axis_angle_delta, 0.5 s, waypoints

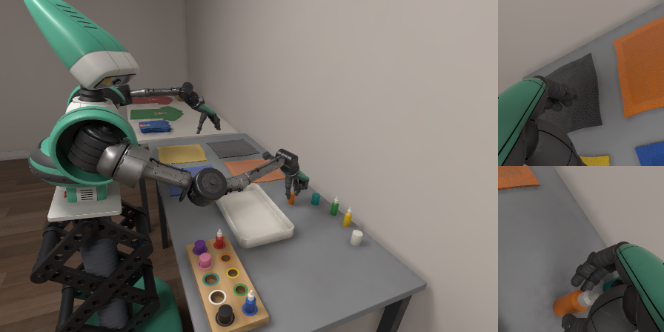R 705 -144 865, -1 -1 -100, 91 42 -1, 32, tips 16 23 125, 24 70 125, 7 69 126, -10 40 66, -21 39 60. L 499 324 1014, 1 -1 -100, -97 -26 0, 96, tips 15 12 123, 21 -106 124, 4 -106 125, -13 -107 122, -28 -104 102. Base. Camera 103 -945 1446, 40 81 -43, 90 -42 5

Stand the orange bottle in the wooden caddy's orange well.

right position: 0.0 0.0 0.0; gripper: 1.7; thumb: 0.0 0.6 0.0; index: 0.0 -0.8 0.0; middle: 0.0 -1.0 0.0; ring: 0.0 0.0 -0.1; little: 0.0 0.0 0.0
left position: 0.0 0.0 0.0
